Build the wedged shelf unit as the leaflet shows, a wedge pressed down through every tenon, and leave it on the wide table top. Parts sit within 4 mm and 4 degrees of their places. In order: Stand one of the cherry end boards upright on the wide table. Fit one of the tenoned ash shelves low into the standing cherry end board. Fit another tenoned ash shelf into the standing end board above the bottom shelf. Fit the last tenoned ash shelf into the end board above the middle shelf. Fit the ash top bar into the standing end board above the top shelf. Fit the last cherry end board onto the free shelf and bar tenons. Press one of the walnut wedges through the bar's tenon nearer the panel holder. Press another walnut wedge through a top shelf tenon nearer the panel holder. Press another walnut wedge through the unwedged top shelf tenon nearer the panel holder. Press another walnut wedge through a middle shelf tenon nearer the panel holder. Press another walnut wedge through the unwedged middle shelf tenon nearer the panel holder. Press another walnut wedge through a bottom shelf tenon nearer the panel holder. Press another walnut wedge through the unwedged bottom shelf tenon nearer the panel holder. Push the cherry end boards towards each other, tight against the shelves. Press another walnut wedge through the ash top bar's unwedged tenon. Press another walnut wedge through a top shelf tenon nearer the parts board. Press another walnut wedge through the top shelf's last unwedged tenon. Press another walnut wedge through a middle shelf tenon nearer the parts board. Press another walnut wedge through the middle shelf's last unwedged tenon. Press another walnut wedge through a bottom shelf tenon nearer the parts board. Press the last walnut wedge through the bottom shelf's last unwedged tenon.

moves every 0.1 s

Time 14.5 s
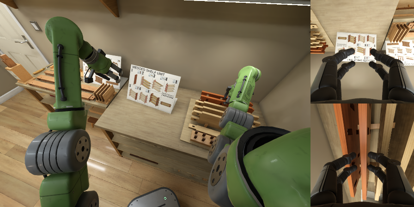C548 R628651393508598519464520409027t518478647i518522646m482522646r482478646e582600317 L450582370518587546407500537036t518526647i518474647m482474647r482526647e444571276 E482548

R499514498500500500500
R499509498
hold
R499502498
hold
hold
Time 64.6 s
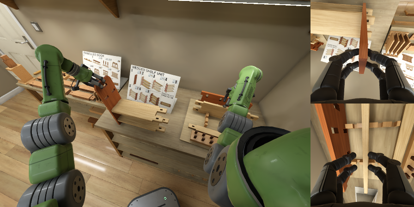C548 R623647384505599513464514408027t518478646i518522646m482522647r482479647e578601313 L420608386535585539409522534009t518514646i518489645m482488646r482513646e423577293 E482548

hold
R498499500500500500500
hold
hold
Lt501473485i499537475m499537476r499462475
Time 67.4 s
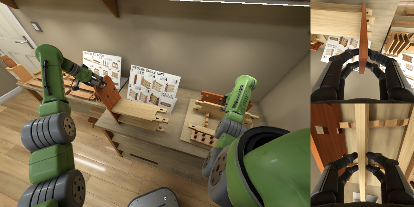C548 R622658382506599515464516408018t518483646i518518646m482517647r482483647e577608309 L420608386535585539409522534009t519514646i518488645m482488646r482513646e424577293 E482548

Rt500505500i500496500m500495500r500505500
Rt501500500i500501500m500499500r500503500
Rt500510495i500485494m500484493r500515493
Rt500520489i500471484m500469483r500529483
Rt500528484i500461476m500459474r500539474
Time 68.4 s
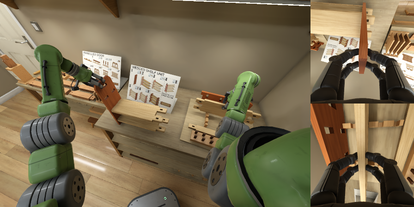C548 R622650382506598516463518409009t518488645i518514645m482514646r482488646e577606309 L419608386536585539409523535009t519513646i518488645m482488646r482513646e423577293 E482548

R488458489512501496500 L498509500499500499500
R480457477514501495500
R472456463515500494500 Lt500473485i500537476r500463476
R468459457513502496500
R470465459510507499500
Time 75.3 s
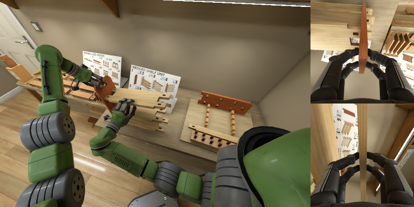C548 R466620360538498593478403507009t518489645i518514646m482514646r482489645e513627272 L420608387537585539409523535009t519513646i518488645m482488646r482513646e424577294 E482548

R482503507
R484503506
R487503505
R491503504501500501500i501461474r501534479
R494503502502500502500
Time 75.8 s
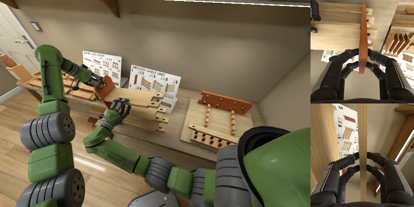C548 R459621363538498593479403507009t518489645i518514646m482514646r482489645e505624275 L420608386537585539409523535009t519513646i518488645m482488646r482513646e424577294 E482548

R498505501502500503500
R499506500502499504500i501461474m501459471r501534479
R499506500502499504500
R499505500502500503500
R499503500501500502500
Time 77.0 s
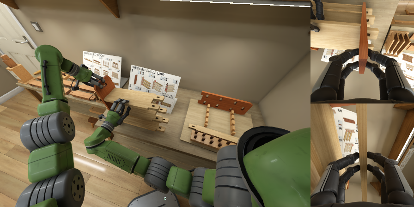C548 R458624364538497592486401503013t518487645i518517647m482517647r482488646e505625275 L420608387537585539409523535009t519513646i518488645m482488646r482513646e424577294 E482548

Rt500498499i500501499m500501499
R500502500499500500500t500497500i500501499m500501499r500498500
R500501500t500494500i500504499m500504499r500493500
Rt500494501i500505500m500504499r500493501
Rr500494501
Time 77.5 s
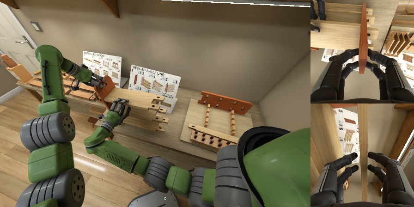C548 R458625364538498592486401504024t518481645i518522646m482521646r482482646e504625275 L420608387537585539409523535009t519513646i518488645m482488646r482513646e424577294 E482548

Rt500497501i500501501m500501500r500496501
R499500497
R498500493
R499500487
R502499480
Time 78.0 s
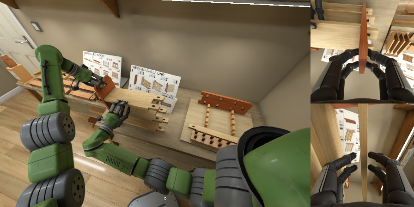C548 R457625359538498593486401504027t518479646i518522647m482522646r482479647e505625274 L420608387537585539409523535009t519513646i518488645m482488646r482513646e424577294 E482548

R511498474
R525497471
R536495471
R541493472500501499500
R539484479498502497500
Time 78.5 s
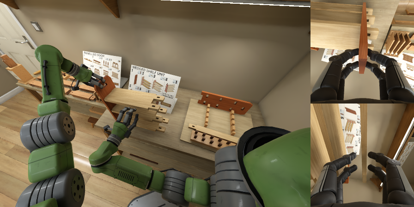C548 R470623346537499593485401504027t518479646i518522647m482522646r482479647e520631265 L420608387537585539409523535009t519513646i518488645m482488646r482513646e424577294 E482548

R534469491495504494500
R529456504490506490500
R525448514486508485500
R527449522481508482500
R534458527475509479500
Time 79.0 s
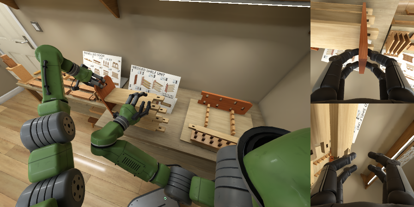C548 R489598350549512586463413533027t518479646i518522647m482522646r482479647e523625267 L420608387537585539409523535009t519513646i518488645m482488646r482513646e424577294 E482548

R540472528470508477500
R543485526467507476500
R545496524465505477500
R547505522463503480500
R548512519462500483500
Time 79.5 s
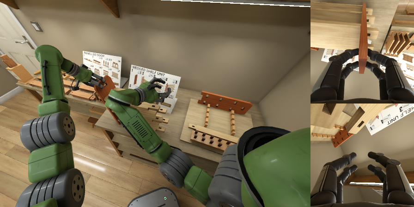C548 R511594362565535567444463574027t518479646i518522647m482522646r482479647e519615279 L420608387537585539409523535009t519513646i518488645m482488646r482513646e424577294 E482548

R548517515461498485500
R548521512461496487500
R549525509460494490500
R550530506459492494500
R549533503460489497500
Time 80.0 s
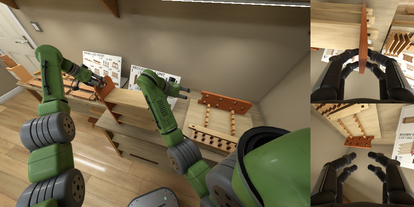C548 R541609367570562535434539565027t518479646i518522647m482522646r482479647e527611287 L420608387537585539409523535009t519513646i518488645m482488646r482513646e424577294 E482548

R549535500461486500500
R549537498462484503500
R548538495464481507500
R548539493466478510500
R547540490469476512500
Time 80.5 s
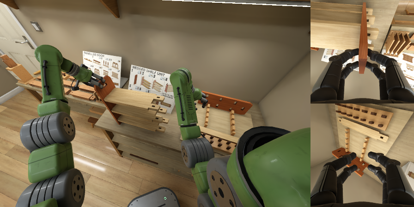C548 R567631364555583507416555503027t518479646i518522647m482522646r482479647e539611290 L420608387537585539409523535009t519513646i518488645m482488646r482513646e423577294 E482548

R546540488471473515500e524504501
R546540486475471517500e524504499
R546539484480469518500e524505497
R545537482485466519500e524508494
R544535481490464520500
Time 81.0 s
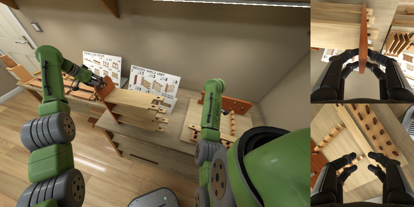C548 R591653355524597494423515438027t518479646i518522647m482522646r482479647e552614289 L419608387537585539409523535009t519513646i518488645m482488646r482513646e423577294 E482548

R543532480495464518500
R541528479499465516500
R533522481501471513500
R521514487502480508500
R511507492501488504500
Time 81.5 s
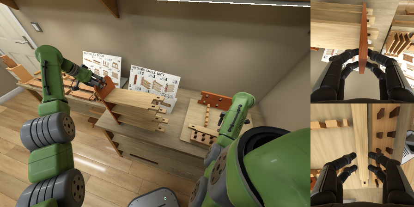C548 R607665347500600499461500408027t518479646i518522647m482522646r482479647e563620287 L419608387536585539409523535009t519513646i518488645m482488646r482513646e423577294 E482548

hold
hold
hold
hold
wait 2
R498499500
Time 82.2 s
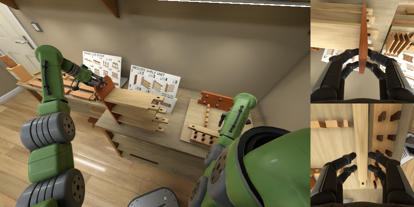C548 R608665346500600499463499407027t518479646i518522647m482522646r482479647e564620286 L419608387536585539409523535009t519513646i518488645m482488646r482513646e423577294 E482548

hold
hold
hold
R499499500 L499509499
R499497500e500498500 Le500504499
R499493500e500495500 Le500503499
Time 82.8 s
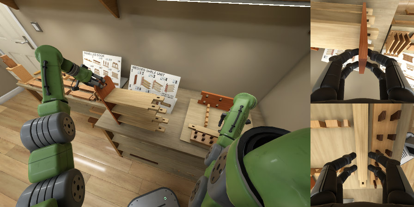C548 R608665346500600499463500407027t518479646i518522647m482522646r482479647e564620286 L419608387536585539409523535009t519513646i518488645m482488646r482513646e423578294 E482548

R499490499e500491500 Le501501499
R499487499e499488499 Le501499498
R499485500e500485500 L499510499e501498498
R499483500e500484500 Le501498498
R499481500e500484500 Le501499498
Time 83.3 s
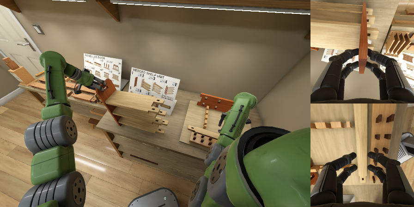C548 R608664346500600499463500407027t518479646i518522647m482522646r482479647e564620286 L419614387537585539409523535009t519513646i518488645m482488646r482513646e423581293 E482548

R499482500e500484500 Le501499498
R499484500e500485500 Le501498498
R498485500e500486499 Le501498498
R499486500e500487499 Le501499498
R499487500e500488500 Le501499499
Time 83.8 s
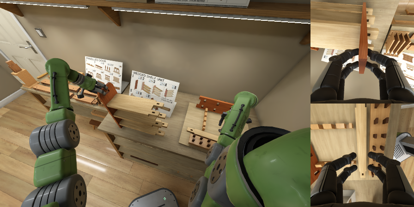C548 R608663346500600499463500407027t518479646i518522647m482522646r482479647e564619287 L419622387536585539409523535009t519513646i518488645m482488646r482513646e424586293 E482548

R499489500e500490499 Le501499498
R499490499e500491499 Le501500498
R499490499e500491499 Le501500499
R499491500e500492500 Le501500499
R498493500e500493500 L499509499e501500499
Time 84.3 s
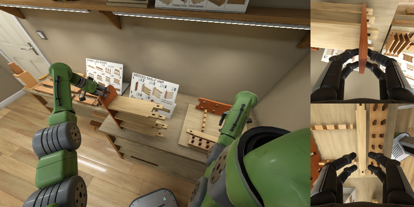C548 R608662346500600499463500407027t518479646i518522647m482522646r482479647e564618287 L419626387537585539409523535009t519513646i518488645m482488646r482513646e424588292 E482548

R498493500e500494500 Le501501499
R499494500e500495500 Lr500464478e501501499
R499494500e500495500 Le501501499
R499494500e500495500 Le501501499
R499495500e500496499 Le501501499
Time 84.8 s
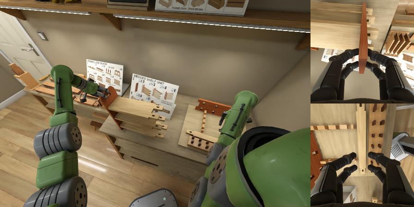C548 R608662346500600499463500407027t518479646i518522647m482522646r482479647e564618287 L419629387536585539409523535009t519513646i518488645m482488646r482513646e424589292 E482548

R499496499e500497499 Le501501499
R499496499e500497499 Le501501499
R499496500e500496500 Le501502499
R499496500e500496500 Le501502499
R499496500e500497500 Le501501499
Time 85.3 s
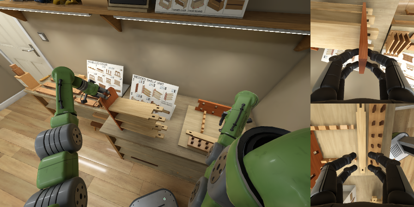C548 R608662346500600499463499407027t518479646i518522647m482522646r482479647e564618287 L419631387536585539409523535009t519513646i518488645m482488646r482513646e424590292 E482548

R499496500e500498499 Le501501499
R499497500e500498500 Le501502499
R499498500e499498499 Le500503499
R499497500e500498499 Le501502499
Re500498499 Le501502499
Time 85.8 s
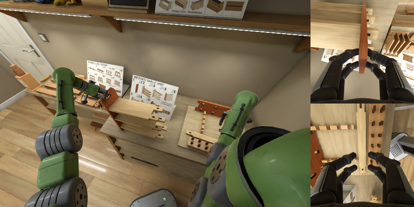C548 R608662346500600499463500407027t518479646i518522647m482522646r482479647e564618287 L419632387536585539409523535009t519513646i518488645m482488646r482513646e424591292 E482548

R499497500e500498499 Le501502499
R498497500e500496499
R499495500e500494499
R499494499e500493499
R499495499 L499508499
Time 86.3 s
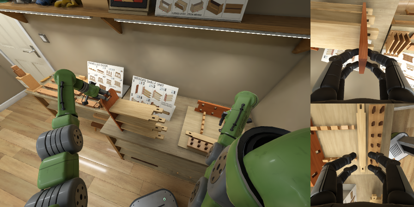C548 R608662346500600499463499407027t518479646i518522647m482522646r482479647e564617286 L419634387537585539409523535009t519513646i518488645m482488646r482513646e424591292 E482548

hold
hold
hold
R499508500t500495500i500505500m500505500r500495500 L500511498
R499520500t500490500i500510500m500510500r500490500 L500514498
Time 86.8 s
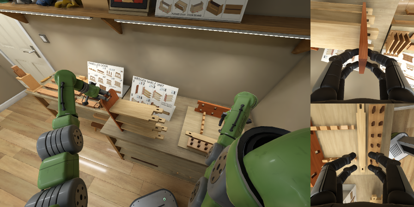C548 R608665346500600499463499407031t518476646i518524647m482524646r482477647e564618286 L419635387537585539409523535009t519513646i518488645m482488646r482513646e424592292 E482548

R500537500 L500516499
R501551500501500500500 L500518499m500538476r500462476
R501557500 L500519498
R500555500
R500540501
